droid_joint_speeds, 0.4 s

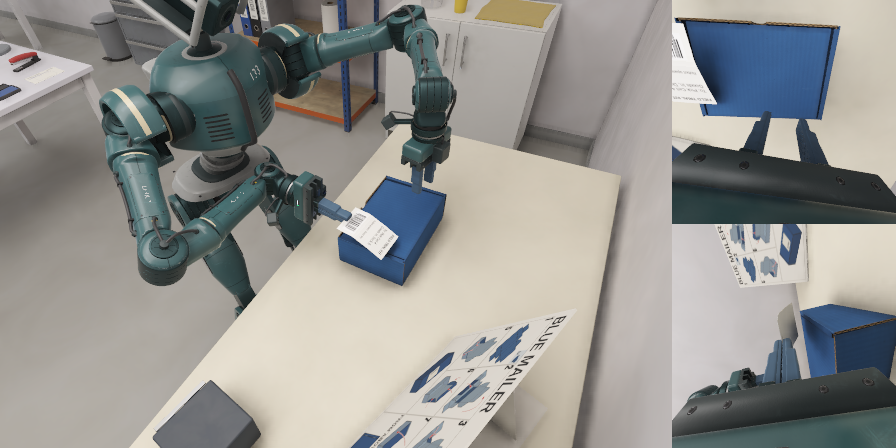R joints 71 23 -101 127 -19 -93 3, 457 7 137, 97 23 -11, -11 -4 -99, 0. L joints 111 34 -106 83 107 -88 51, 525 181 163, 0 0 -100, -8 100 0, 36. Torso joints 363. Base. Camera 934 -422 762, -54 45 -71, 69 72 -6

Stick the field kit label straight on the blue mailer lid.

[-0.06, -0.66, 0.09, -0.44, 0.12, -0.15, -0.10, 1.00, 0.08, 0.23, -0.05, 0.29, -0.01, 0.03, 0.43, 0.67, 0.001, 0.000, 0.000, 0.000]
